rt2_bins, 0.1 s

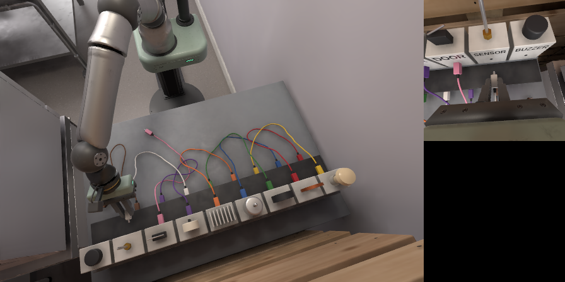R 763 -225 133, 52 -1 -85, -2 -100 0, 13. Camera 873 6 804, -35 10 -93, 29 96 0

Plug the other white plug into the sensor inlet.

0 132 129 127 128 128 129 254
